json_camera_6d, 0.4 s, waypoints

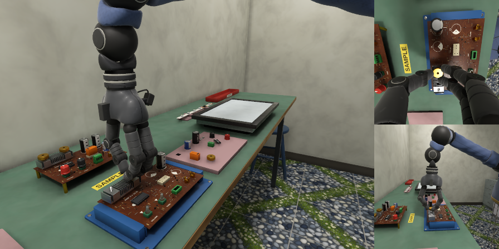R -128 95 480, 0 95 32, 79 20 -58, 12, tips 0 -18 176, 15 19 177, -15 15 177. Camera 311, -1 -95 -31
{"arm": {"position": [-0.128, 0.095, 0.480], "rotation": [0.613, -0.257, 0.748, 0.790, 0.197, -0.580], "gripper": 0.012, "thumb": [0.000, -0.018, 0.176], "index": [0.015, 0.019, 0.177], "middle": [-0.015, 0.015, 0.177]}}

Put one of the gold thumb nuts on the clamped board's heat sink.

{"arm": {"position": [-0.126, 0.094, 0.482], "rotation": [0.996, -0.040, 0.080, 0.089, 0.325, -0.941], "gripper": 0.000, "thumb": [0.000, -0.009, 0.173], "index": [0.015, 0.011, 0.175], "middle": [-0.015, 0.009, 0.175]}}
